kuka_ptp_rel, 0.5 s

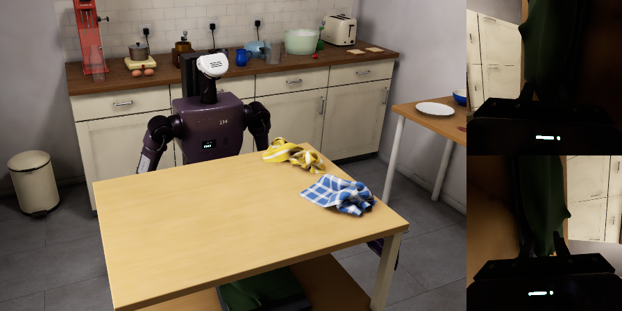R joints -8 23 -29 106 7 -30 -64, 532 -99 471, 83 26 -49, 51 0 86, 36. L joints -9 16 -24 104 3 -30 -69, 545 91 471, 83 -26 -50, -51 1 -86, 36. Torso joints 387. Base. Camera 1647 -535 1597, -82 33 -47, 38 93 0

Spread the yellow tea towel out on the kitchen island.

R: PTP_REL {A1 -9.95, A2 4.01, A3 -1.71, A4 9.54, A5 6.70, A6 0.69, A7 -3.33}
R: GRIP(39.3)
L: PTP_REL {A1 -10.81, A2 2.95, A3 -1.26, A4 10.01, A5 5.34, A6 0.87, A7 -3.37}
